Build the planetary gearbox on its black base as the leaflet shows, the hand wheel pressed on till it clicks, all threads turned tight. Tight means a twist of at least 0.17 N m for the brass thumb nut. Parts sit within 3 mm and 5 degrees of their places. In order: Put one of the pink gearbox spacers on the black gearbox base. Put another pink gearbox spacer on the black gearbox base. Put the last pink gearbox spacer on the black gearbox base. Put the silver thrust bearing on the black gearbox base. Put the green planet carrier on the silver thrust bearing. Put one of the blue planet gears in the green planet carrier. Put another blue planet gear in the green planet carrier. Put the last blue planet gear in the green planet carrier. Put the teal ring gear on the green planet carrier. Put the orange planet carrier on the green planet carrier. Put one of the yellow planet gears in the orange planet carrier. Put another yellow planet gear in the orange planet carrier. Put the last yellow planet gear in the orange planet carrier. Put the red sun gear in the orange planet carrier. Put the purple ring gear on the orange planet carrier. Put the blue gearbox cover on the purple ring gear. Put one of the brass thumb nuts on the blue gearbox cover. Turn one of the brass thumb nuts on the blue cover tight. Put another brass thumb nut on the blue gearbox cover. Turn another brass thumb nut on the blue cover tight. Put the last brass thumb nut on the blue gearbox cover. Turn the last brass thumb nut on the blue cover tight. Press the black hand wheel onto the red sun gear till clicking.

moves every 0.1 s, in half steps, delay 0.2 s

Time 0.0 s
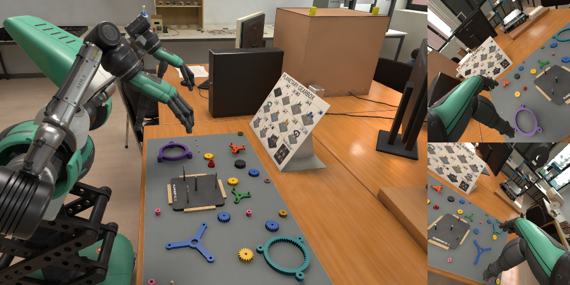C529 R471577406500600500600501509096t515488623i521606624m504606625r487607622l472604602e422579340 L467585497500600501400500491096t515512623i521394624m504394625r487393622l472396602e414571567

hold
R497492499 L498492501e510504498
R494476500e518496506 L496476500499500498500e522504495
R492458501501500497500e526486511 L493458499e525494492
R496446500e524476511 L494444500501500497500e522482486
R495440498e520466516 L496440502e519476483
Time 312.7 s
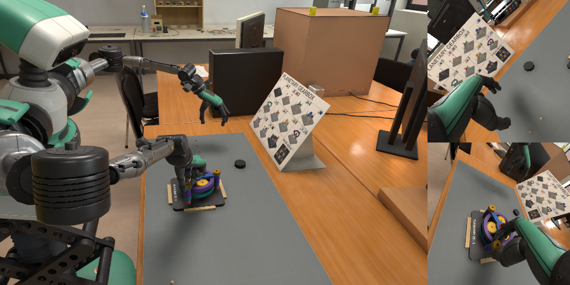C529 R482638430499600499530501595018t516530624i523564625m506564625r490541563l479540557e453562331 L501631525500600501401500512067t515494624i524412625m506413625r490460566l479461560e397574554

R500500500500408500500r500500502e526586526
R499500498500396500500r500500502l501499501
R497500499500386500500m500500499r500500501
R498498501500380500500e546516593
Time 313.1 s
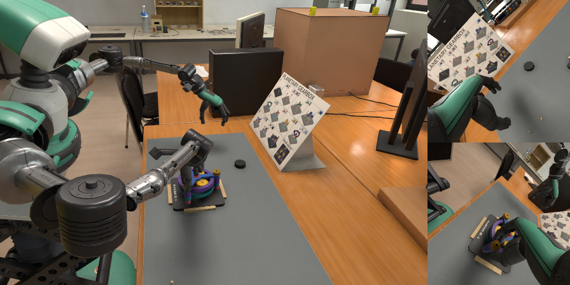C529 R482638430500600499470501595024t515527625i523566626m506567626r490541565l478540559e457577333 L501631525500600501401500512067t515494624i524412625m506413625r490460566l479461560e397574554

R499500503498378501500
R501498502498396501500t500501499e533498593
R500500500498440501500
Rm500500501
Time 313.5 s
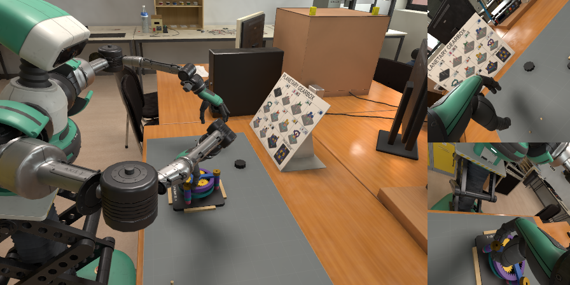C529 R482638430500600500409500541024t515527625i523566626m506566625r490540566l479539560e465583350 L501630525500600501401500512067t515494624i524412625m506413625r490460566l479461560e397574554

R499500498
hold
hold
hold
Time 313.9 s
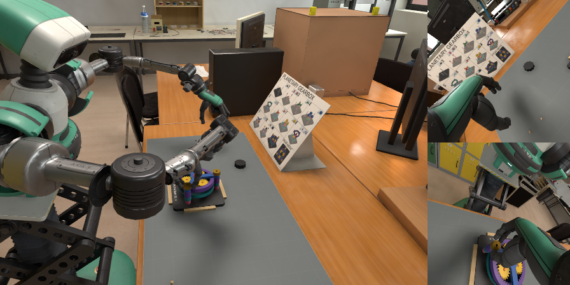C529 R482638430499600499403500526024t515527624i523566626m506567626r490540566l479539560e467582357 L501631525500600501401500512067t515494624i524412625m506413625r490460566l479461560e397575554

R500500500499506498500t500504500i500495499m500495499
R500500500499518498500
R500498500502556499500t500502499i500498499m500498499
R500500500502596499500t501514496i499494498m500495498r500500498l500501498e472496418
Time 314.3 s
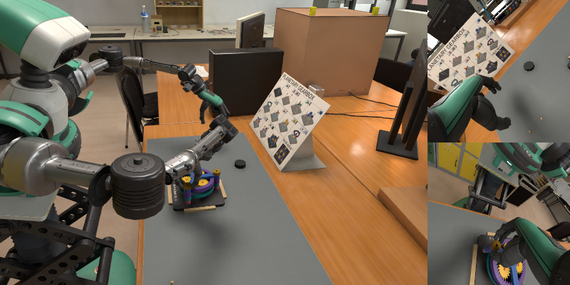C529 R482638430500600498404501529020t515528624i524564625m506564625r490540566l479539560e467582357 L501631525500600501401500512067t515494624i524412625m506413625r490460566l479461560e397575554

R501500497500618500500t503527490i498488496m500490495r500500497l500500497
R501498497500620500500t505533486i497483494m499486493r500500497l501500497
R500498500502612499500m499486493r500500497l501500497e454478422
R498498501502604499500t506532486i497481493m499484493r500500497
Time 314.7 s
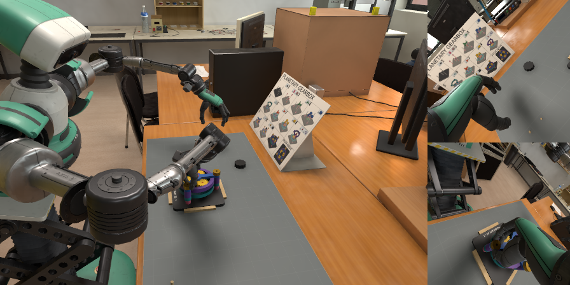C529 R482638430500600498444502583016t513531623i524563625m506562624r490540564l479539558e462582343 L501631525500600501401500512067t515494624i524412625m506413625r490460566l479461560e397575554

R498498501502596499500r500500497l500500498
R498498501502588499500t507531486m500486493r500500497l500500498
R498500501502584499500t506529488i497484494m500488494l500501498
R498500501500586500500t506525490i497486495m500490495r500501497l500501498
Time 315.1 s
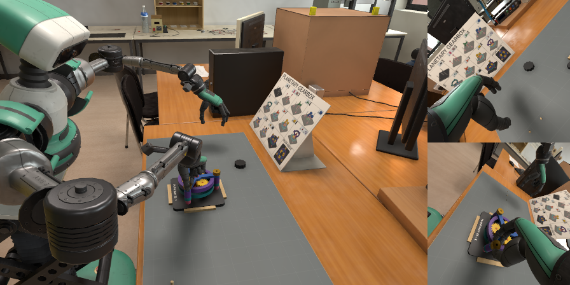C529 R482638430500600499513501599015t513531624i524562625m505561624r490540560l479539555e454577330 L501631525500600501401500512067t515494624i524412625m506413625r490460566l479461560e397574554

R498500501500588500500t506523492i498487496m500491496l500501498
R498500501500592500500t505520493i498488496m501492497
R499500503500602500500t505519493i498489496m501493497r499501499l500501499
R499500503500614500500t505517494l500501499e552506578
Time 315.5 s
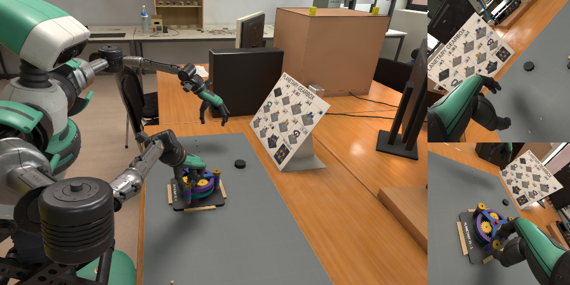C529 R482638430500600500568501573015t514531624i524562625m505561624r490541557l479540552e453575329 L501631525500600501401500512067t515494624i524412625m506413625r490460566l479461560e397574554

R499500503498620501500t505517495i498490497r500501499
R501500502497622499500t505522493i498488496m499491496r500502499e554510618
R499500503497624499500t505526490i498486495m499490495e544500625
R499500503498618501500e531468619
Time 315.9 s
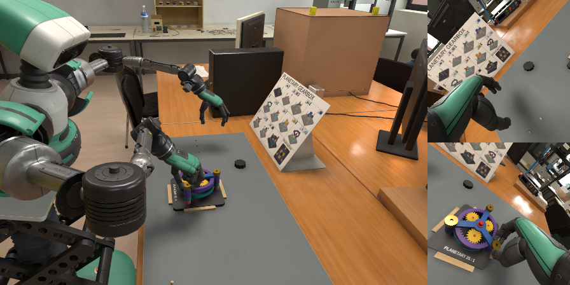C529 R482638430499600501600501501016t514530624i524562625m506561624r490542556l478541551e462577342 L501631525500600501401500512067t515494624i524412625m506413625r490460566l479461560e397575554

R499498503496580502500t506525491m500490496e516462580
R501498502496534500500t507526490
hold
Rt507524491
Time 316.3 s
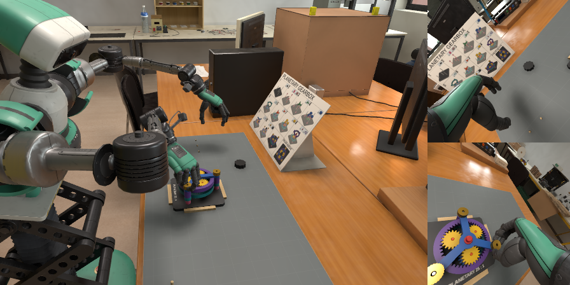C529 R482638430501600500578500438015t513531624i525562625m505562624r490543556l478542551e468573363 L501631525500600501401500512067t515494624i524412625m506413625r490460566l479461560e397574554

Rt506519494i497490497m500492497
R501498502498494501500t502508498i499496499m500497499e499490498
R501498502498484501500t499500500i501500500m500501500e497474493
R503500501499450503500t500499500i501501500m500501500e490464472
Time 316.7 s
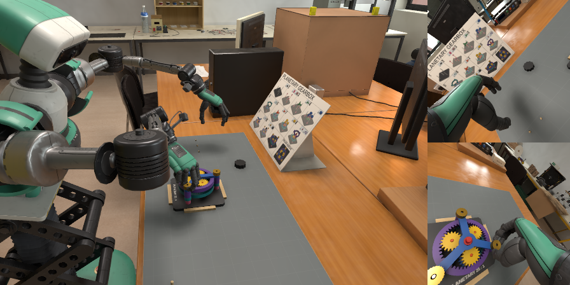C529 R482638430501600500578499437016t514531624i524562625m505561625r490543556l478542551e469573364 L501631525500600501401500512067t515494624i524412625m506413625r490460566l479461560e397574554

R503500501499410503500t500499500i500502500m500502500
R499500498498388501500t500499500
R498500496500382500500
R498500496500382500500t499501499e450500393
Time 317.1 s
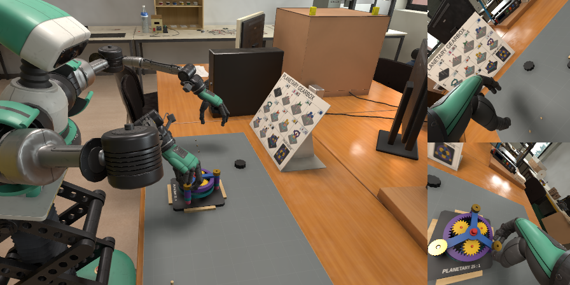C529 R482638431500600500598500478021t514528624i525564625m505564625r490543556l478542551e467567357 L501631525500600501401500512067t515494624i524412625m506413625r490460566l479461560e397575554

R499498498500382500500
R499498498500394500500
R501500497501408502500
R502500499501416502500e481492475
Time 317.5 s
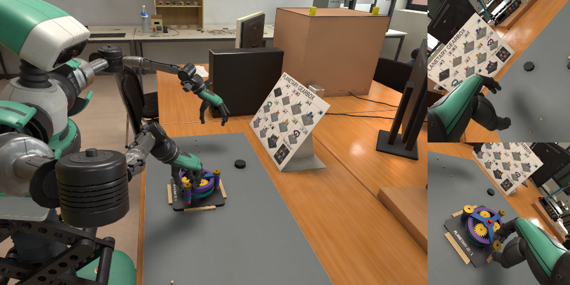C529 R482638431500600499581501558021t513528623i525564625m505564625r490543556l478542551e458567336 L501631525500600501401500512067t515494624i524412625m506413625r490460566l479461560e397574554

R503498501503420501500m500499499
R503498501502424499500
R503498501502426499500e508536503
R502500499500418500500e515568509
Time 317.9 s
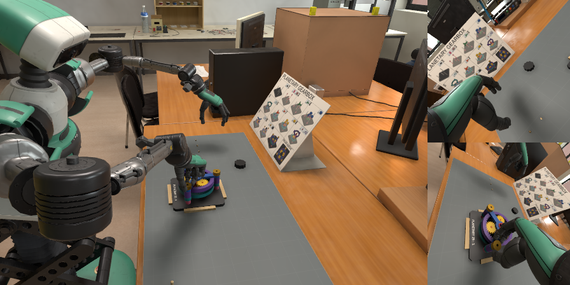C529 R482638430499600499534501594021t513528623i525564625m505564624r490543556l478542551e453567330 L501631525500600501401500512067t515494624i524412625m506413625r490460566l479461560e397574554

R501500497501408502500
R500502500501398502500
R499498503500390500500
R498498501500384500500
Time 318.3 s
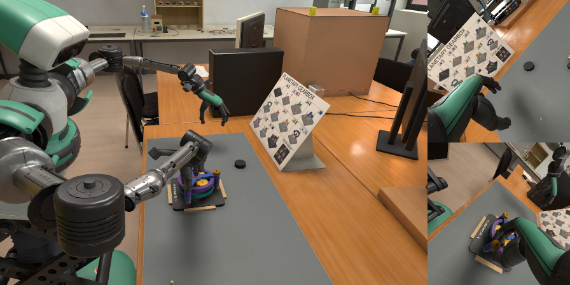C529 R482638430499600499474501596021t513528623i525565625m505564624r490543556l478542551e456577333 L501631525500600501401500512067t515494624i524412625m506413625r490460566l479461560e397574554

R498500501500382500500r500499501l500500501e543508597
R498500501500406500500
R500498500499452498500r500500501
hold
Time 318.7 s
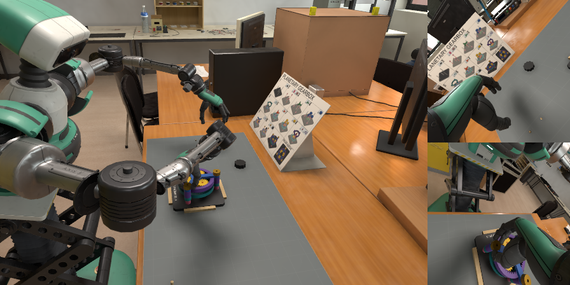C529 R482638430499600500412500547021t513528623i525565625m505564624r490543556l478542551e465582349 L501631525500600501401500512067t515494624i524412625m506413625r490460566l479461560e397574554

R499500498t501500501
Rt501500500
hold
hold
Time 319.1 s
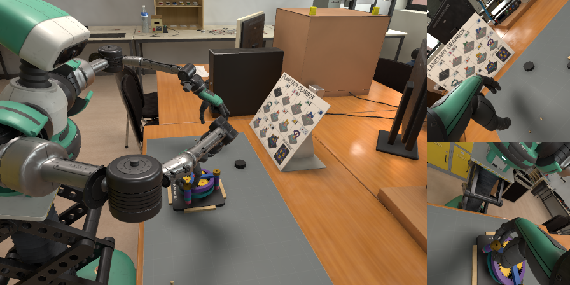C529 R482638430500600499407500536022t513527624i525565625m505564624r490543557l478542552e467582354 L501630525500600501401500512067t515494624i524412625m506413625r490460566l479461560e397574554

R500500500500506500500t501503501i499497500m501498501r500497509l501497508
R499500498500518500500
R499500498500556500500t501501501l501499506
R499500498500594500500t502512496i499494498m500496498r500500501l500501500e468492420
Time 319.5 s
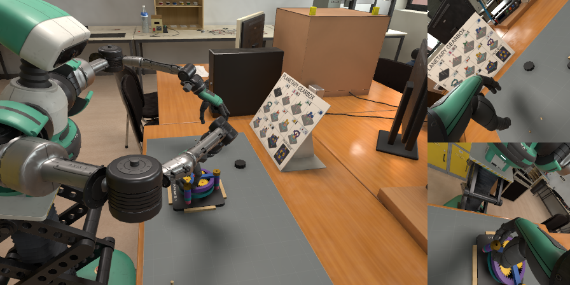C529 R482638430500600499408500539020t514528624i524564626m506563625r490540562l478539556e467582354 L501631525500600501401500512067t515494624i524412625m506413625r490460566l479461560e397574554

R499498498500614500500t503525491i498488496m500490495r500500497l501500498
R499498498500616500500t504528488i498486495m499488494l501500497
R500498500502606499500t504527489i498486495m499487494r500500497e458474431
R498498501502598499500t505527489i497485495r500500497l501500497
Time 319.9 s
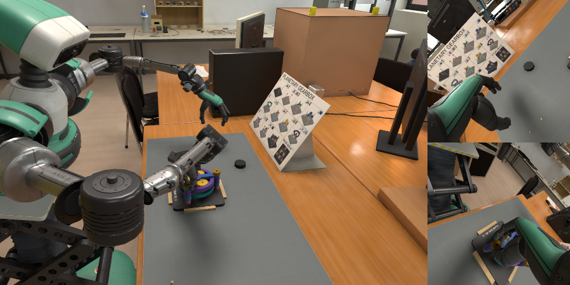C529 R482639430500600498451502587016t514531624i524562625m506562625r490540564l479539558e461580341 L501631525500600501401500512067t515494624i524412625m506413625r490460566l479461560e397574554

R498496501502590499500i497485494r500500497
R498496501502586499500t504525490i497486495m500488495r500500497l500500498
R498498501502582499500t504522492i498488496m500490496r500501497l500500498e489500485
R498498501500584500500t504520492i497490496m500491496l500501498e500518500
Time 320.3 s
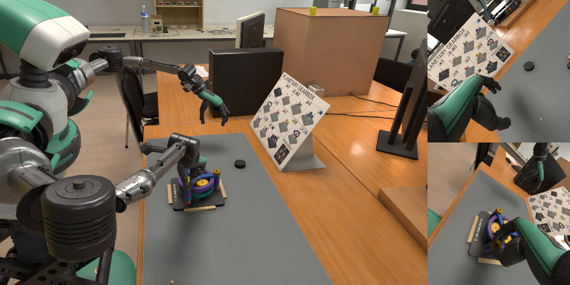C529 R482639430499600499518501598015t514532624i524562625m505562624r490540560l479539555e454575329 L501631525500600501401500512067t515494624i524412625m506413625r490460566l479461560e397574554

R500498500500590500500t504518494i498491497m500492497r500501498l500501498
R501498502500596500500t503516494
R501498502499604498500t503518494r499501499l500501499
R501498502499614498500m500492496e554508581
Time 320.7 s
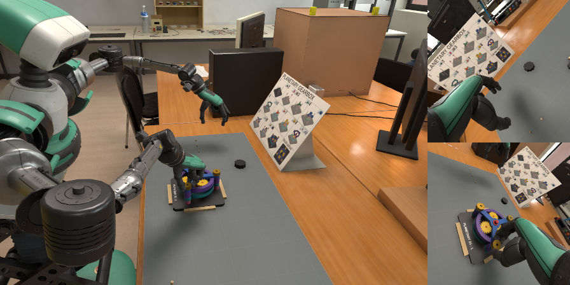C529 R482639430499600500572501569016t514531624i524562625m506562625r490541557l479540552e453577329 L501630525500600501401500512067t515494624i524412625m506413625r490460566l479461560e397574554

R501498502499618498500t503522492i498489496m500490495r500501499l500501499
R501498502498620501500r500502499e551512615
R501498502498620501500t504526490i497486495m500488495e542484619
R499498503496612500500t505527490m500487495e529450616
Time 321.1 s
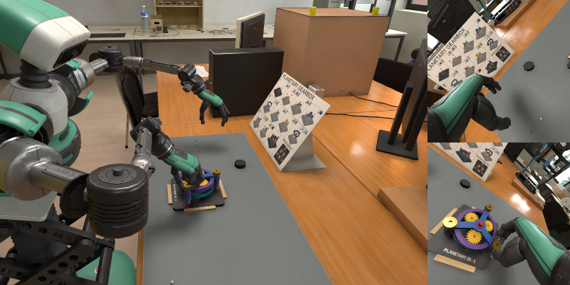C529 R482639430500600501600500496016t513531624i524561625m506562624r490542556l478541551e463579343 L501631525500600501401500512067t515494624i524412625m506413625r490460566l479461560e397574554

R498496501496572500500e514454574
R500496500t506527490
Rt506525491i498487496m499487494
Rt506522493i498489497m499489496
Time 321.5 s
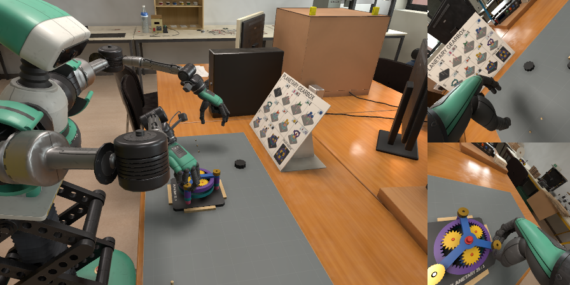C529 R482638430501600500578499438016t513531624i524561625m507562625r490543556l478541551e469573364 L501631525500600501401500512067t515494624i524412625m506413625r490460566l479461560e397574554

Rt504516495i499492498m499493497
R500498500498494501500t501506499i499497499m500498499e499490498
R500498500500482500500t499500500i500500499m501501500e496474491
R500498500500442500500t499499500i500501500m501501500e488460462
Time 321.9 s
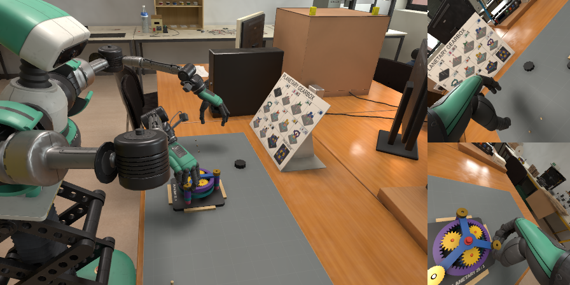C529 R482638430501600499578499438016t514530624i524561626m506562625r490543556l478541551e469573364 L501631525500600501401500512067t515494624i524412625m506413625r490460566l479461560e397574554

R500500500499404503500t499499500i500502500m500502500
R497500499499382503500t500499499i500503500m500502500
R498500496500378500500
R498498496502380499500i500501500e447504390
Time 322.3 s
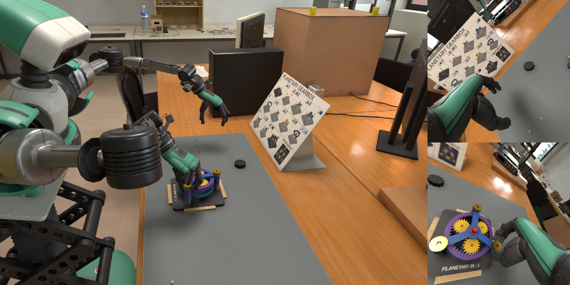C529 R482638431500600499598500482021t513528624i524563625m506565625r490543556l478541551e466567357 L501631525500600501401500512067t515494624i524412625m506413625r490460566l479461560e397575554

R499500498500384500500
R500500500500398500500r500500501l500500501
R500500500501412502500r500498504l500500503e472496460
R501500497501420502500t501500501i499501500
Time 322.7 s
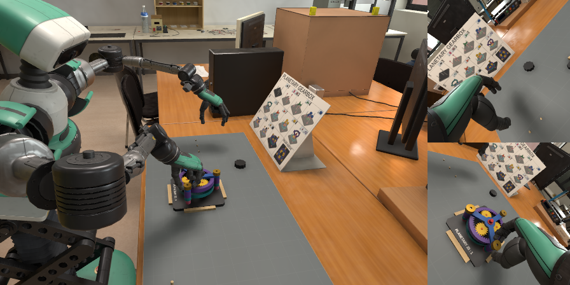C529 R482638430500600498578501562023t513527624i524565625m507566625r490543556l478541551e457567335 L501631525500600501401500512067t515494624i524412625m506413625r490460566l479461560e397575554

R502500499503424501500r500499504
R503498501503424501500l500500501
R503498501501424502500l500499501e512540508
R501498502500442500500r500500501
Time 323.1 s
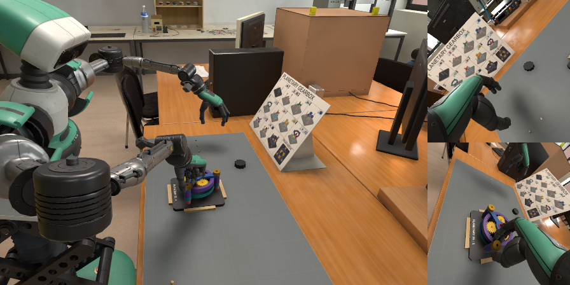C529 R482639430500600499532501595023t514527624i523566625m507566625r490541561l478541554e453567330 L501631525500600501401500512067t515494624i524412625m506413625r490460566l479461560e397575554

R498500501502472499500
Rl501500501
hold
Rl501499501
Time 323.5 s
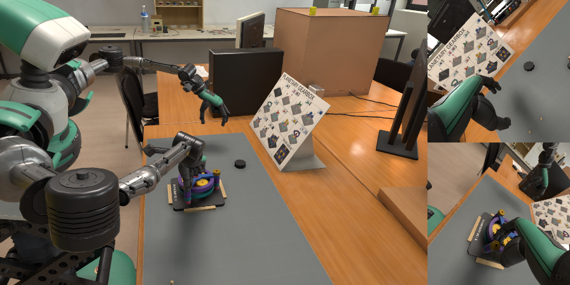C529 R482638431500600499499501600024t514527625i523566625m507566625r490541562l478540555e455573331 L501631525500600501401500512067t515494624i524412625m506413625r490460566l479461560e397575554

hold
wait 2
R499498498500506500500t501504500i500497500m500497500r500499504l500499504
R498498496500516500500t501505499i500499500m500498500
R499500498500540500500t502516495i500494498m499494497r500500501l500500501
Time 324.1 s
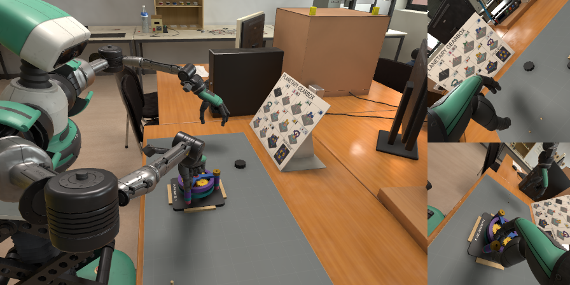C529 R482638431500600499500501600023t514527625i523566625m507566625r490541562l479539556e455573331 L501631525500600501401500512067t515494624i524412625m506413625r490460566l479461560e397575554

R499500498500562500500t503527490i499488496m499489495r500500497l501501498
R497500499500576500500t505533485i498484494m499484492e492506491
R498500501498584501500r500500497l501501497e501526497
R499498503500590500500t505532486i497483494m499484493r500500497
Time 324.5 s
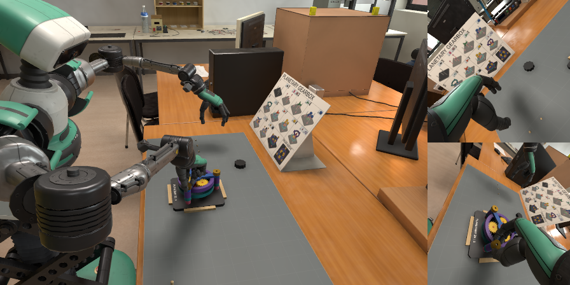C529 R482639430500600499532501595016t514532623i524563625m506563624r490540563l479539558e453570329 L501631525500600501401500512067t515494624i524412625m506413625r490460566l479461560e397575554

R499498503500598500500l500500498
R501500502500610500500t505531486r500500497l500500498e544506562
R501500502499620498500t505529488i497485495m501486494l500500498
R501500502499622498500t504526489i497487495m501489495r500501497l500501498e557506608
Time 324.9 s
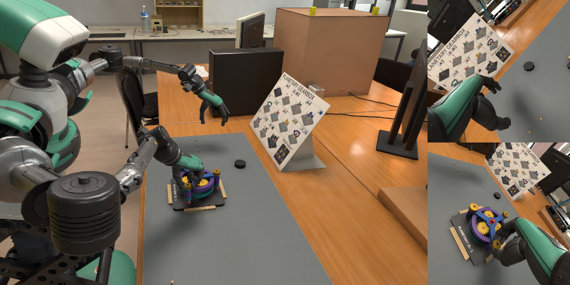C529 R482638430499600500584501554015t514533624i524563625m504562624r490540560l479540555e455574331 L501631525500600501401500512067t515494624i524412625m506413625r490460566l479461560e397574554

R501500502499624498500t504524491i498488496m501490496l500501498
R501500502498624501500t504522492i498489496m500491496e539486623
R500498500496604502500t504521493i498490497r499501499l500501499e523456605
R500498500496560500500t504520493m500492497l500501499
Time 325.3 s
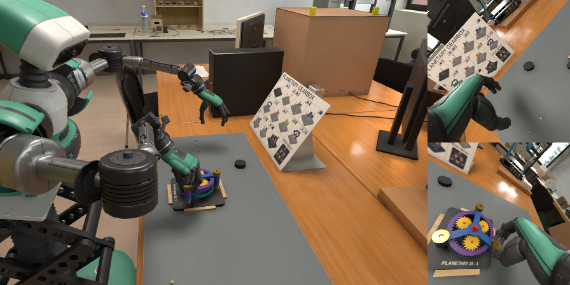C529 R482638430501600501595500470015t514532624i524563625m506562624r490541557l479541552e466576351 L501631525500600501401500512067t515494624i524412625m506413625r490460566l479461560e397574554

Rt504520493i498491497r500501499
Rr500502499
Rt505522492i498489496m500490496
R502498499501498502500t503513496i499493498m500494498r500501500e498488501
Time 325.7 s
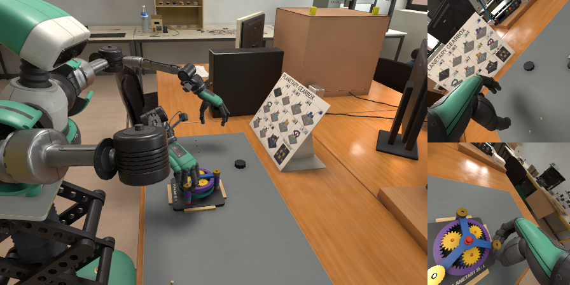C529 R482638430501600499578499437016t513532624i524563625m505562625r490542556l478542551e469571365 L501631525500600501401500512067t515494624i524412625m506413625r490460566l479461560e397574554

R502498499501492502500t500502500i500499500m500499500r500499500e497482497
R501500497500474500500t500499500i500501500m500501500e494470485
R499500498500434500500t500499500i500502500m500502500r500499500e486466456
R499500498498402501500t500499500i500503500m500502500
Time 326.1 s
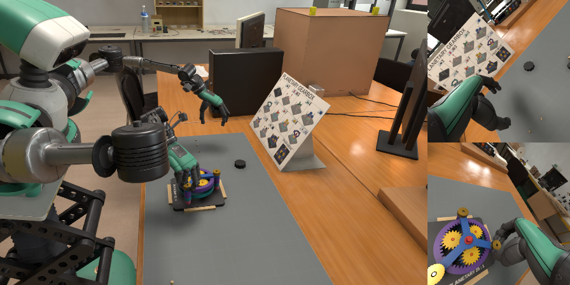C529 R482638430501600500581499441018t513530624i524563625m505563625r490543556l478542551e468569365 L501631525500600501401500512067t515494624i524412625m506413625r490460566l479461560e397574554

R499498498498388501500t500499500i500503500m500503500
R498500496500384500500t500499499i500501500
R499500498501384502500m500501500e450506393
R499498498501388502500
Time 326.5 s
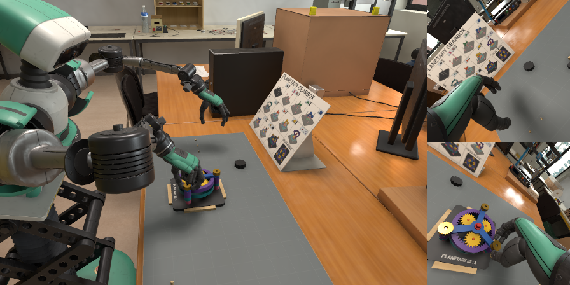C529 R482638430500600499600500505023t513528624i524566625m505566625r490542556l478542551e464565351 L501631525500600501401500512067t515494624i524412625m506413625r490460566l479461560e397575554

R498498501503400501500t500499500r500499502l500499501e459496439
R497500499502410499500l500499503
R500498500502416499500t501499501i500501500
R502498499503422501500m501501500r500499505l500499502
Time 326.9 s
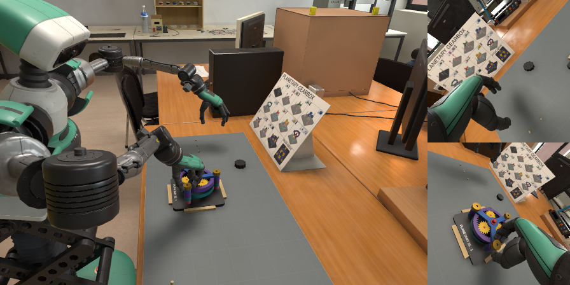C529 R482638430499600499569501573024t513527623i524566625m505566625r490541557l478541552e455565333 L501631525500600501401500512067t515494624i524412625m506413625r490460566l479461560e397574554

R504498500503426501500l500500502
R503498501501424502500l501498503e512548502
R501498502500418500500t501500500r500500502l501498503e520574511
R497500499503416501500r500500502l501499504
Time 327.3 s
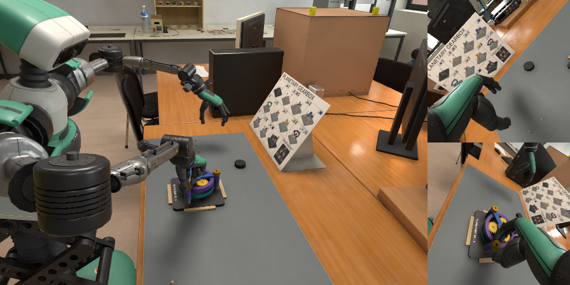C529 R482638430500600499519501598026t514526624i524567625m506567625r490540562l478540555e453565330 L501631525500600501401500512067t515494624i524412625m506413625r490460566l479461560e397574554

R498498501503442501500r500500502l500500502
Rr500500502l500500502
Rr500500502l500500501
hold
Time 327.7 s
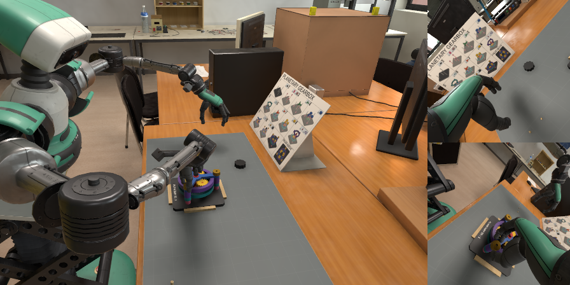C529 R482638430499600500472500596026t515526624i524567625m506567625r490540564l479539559e457577334 L501631525500600501401500512067t515494624i524412625m506413625r490460566l479461560e397575554

hold
hold
hold
R499500498500506500500t500505500i500496500m500496500
R499500498499516498500
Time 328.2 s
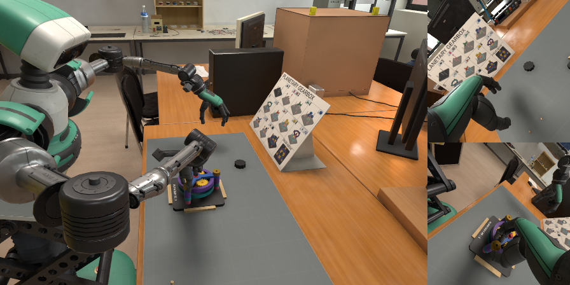C529 R482638430499600499472500596026t515526624i524567625m506567625r490540566l478539560e457577334 L501631525500600501401500512067t515494624i524412625m506413625r490460566l479461560e397575554

R499500498499542498500t500505500i500496500m500496500
R500500500500568500500t500506498m500498499
R500500500500582500500t502519493i498492497m500492496r500501498l501501498
R498500501500582500500t504530487i497486494m499486493r500500497
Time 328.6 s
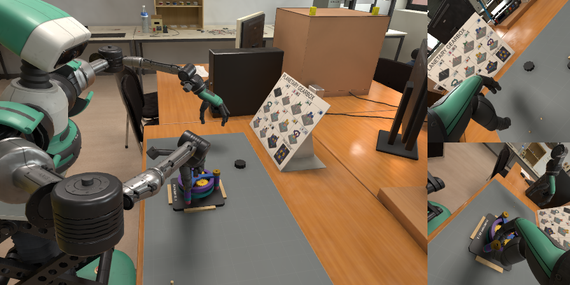C529 R482639430500600499493501600019t515530625i524564625m506564625r490540566l478539560e456576332 L501631525500600501401500512067t515494624i524412625m506413625r490460566l479461560e397575554

R500498500500580500500t506532486i497484494m499484493l501500497
R503498501500582500500t510532486i497484494m499482492r500500497l500500498
R503498501500588500500r500500497l500500498
R503498501501592497500r500500497l500500498
